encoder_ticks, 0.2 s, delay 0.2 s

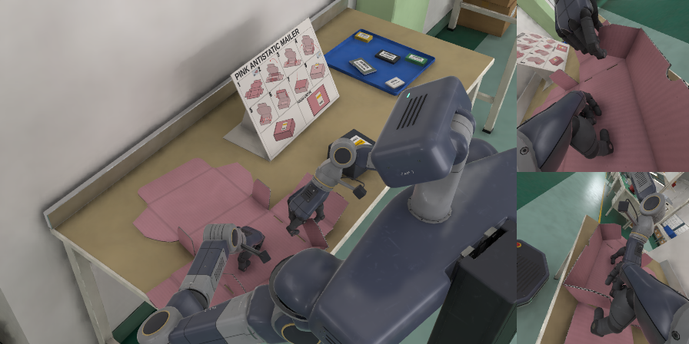R joints 61 56 -94 98 84 -67 -53, 410 -129 61, 2 0 -100, 8 100 0, 30, tips 15 15 108, 16 77 107, 6 44 73, -10 41 63, -22 39 56. L joints 37 56 -99 84 70 -43 -23, 461 14 -3, 1 -1 -100, -35 94 -1, 15, tips 16 -26 105, 17 -69 106, 6 -44 75, -10 -40 66, -21 -39 59. Torso joints 595. Base. Camera -274 619 1241, 55 -47 -69, -64 -76 1
2741,2690,982,3164,3009,1291,1440,30,15,15,108,16,77,107,6,44,73,-10,41,63,-22,39,56,2466,2685,920,3001,2849,1556,1783,15,16,-26,105,17,-69,106,6,-44,75,-10,-40,66,-21,-39,59,595,0,0,2048

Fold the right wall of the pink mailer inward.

2741,2690,983,3164,3008,1291,1441,29,15,16,107,16,77,107,6,44,73,-10,41,65,-21,39,58,2465,2682,921,3000,2846,1556,1783,31,19,-16,109,14,-79,111,6,-43,74,-10,-40,65,-20,-39,59,594,0,0,2048
